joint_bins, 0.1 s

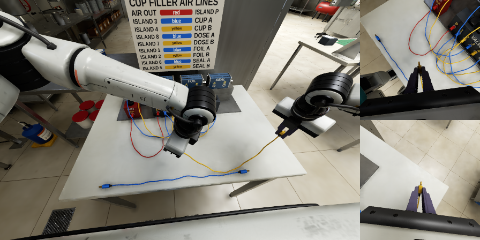R joints 102 83 -108 125 -112 91 -74, 378 -444 963, 14 -33 -93, -89 -45 2, 12. L joints 104 0 -105 106 -88 88 -14, 360 2 964, 19 24 -95, 88 -47 6, 12. Torso joints 405. Base. Head -5 50. Camera 147 -7 1370, 64 -6 -77, -9 -100 0

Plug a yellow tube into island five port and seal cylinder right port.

151 117 112 122 136 125 116 0 132 126 133 118 130 130 108 0 125 128 128 128 128 128
